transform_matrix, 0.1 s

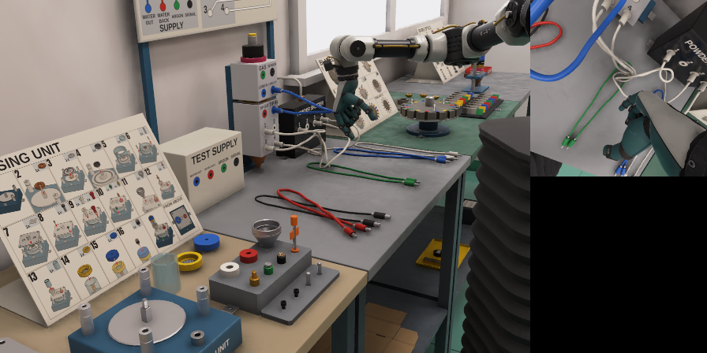R 334 -483 132, -54 45 -72, 55 -46 -70, 50, tips 15 3 124, 15 92 125, 6 44 74, -10 40 66, -21 39 60. Base. Camera 673 1038 548, -4 -94 -34, -100 6 -4
matrix: 0.639 0.551 -0.537 0.334 0.769 -0.456 0.447 -0.483 0.002 -0.699 -0.715 0.132; gripper: 0.050; thumb: 0.015 0.003 0.124; index: 0.015 0.092 0.125; middle: 0.006 0.044 0.074; ring: -0.010 0.040 0.066; little: -0.021 0.039 0.060
base: 0.000 0.000 0.000

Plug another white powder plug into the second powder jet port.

matrix: 0.640 0.551 -0.536 0.333 0.768 -0.456 0.449 -0.486 0.003 -0.699 -0.715 0.131; thumb: 0.015 0.002 0.124; middle: 0.006 0.044 0.073; ring: -0.010 0.041 0.065; little: -0.021 0.039 0.059
base: -0.010 -0.021 -0.069
